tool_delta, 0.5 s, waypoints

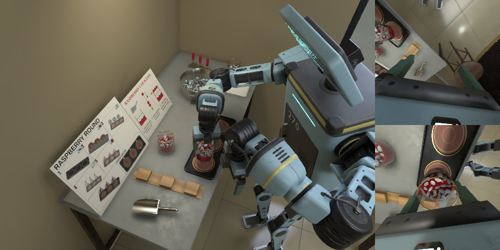R 89 983 773, 0 100 0, 99 0 12, 80. L 153 782 496, -1 100 0, 19 0 -98, 110. Base. Camera 1970, 1 74 68, 100 -1 0

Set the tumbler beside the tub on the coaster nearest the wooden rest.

R499500544500500500490 L500500500500500500500 B500500500
